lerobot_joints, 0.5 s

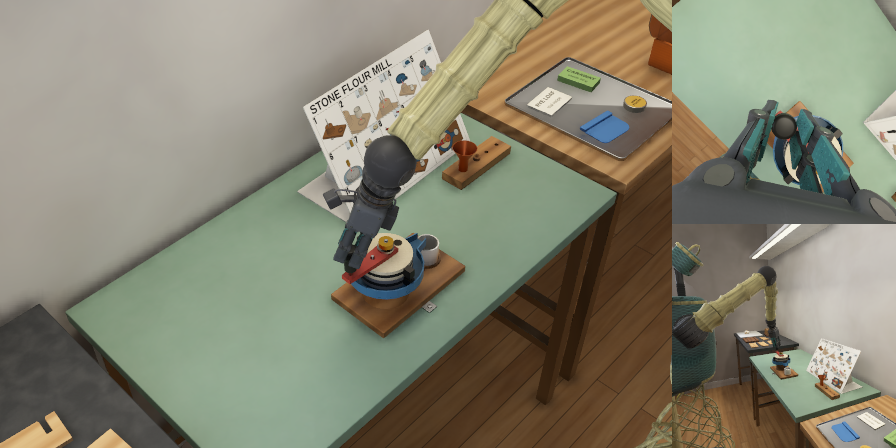R joints 125 -5 44 97 113 35 57, 727 215 208, 27 14 -95, 46 -89 0, 28. Torso joints 736. Base. Camera 13 1036 1299, 49 -54 -69, -76 -65 -3
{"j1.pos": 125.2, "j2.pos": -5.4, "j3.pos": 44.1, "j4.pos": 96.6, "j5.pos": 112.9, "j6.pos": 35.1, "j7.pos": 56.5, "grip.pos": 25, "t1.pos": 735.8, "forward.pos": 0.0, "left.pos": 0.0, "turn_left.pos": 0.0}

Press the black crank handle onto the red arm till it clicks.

{"j1.pos": 124.6, "j2.pos": -6.0, "j3.pos": 43.3, "j4.pos": 96.6, "j5.pos": 111.9, "j6.pos": 34.1, "j7.pos": 57.5, "grip.pos": 0, "t1.pos": 735.8, "forward.pos": -0.1, "left.pos": 0.0, "turn_left.pos": 0.0}
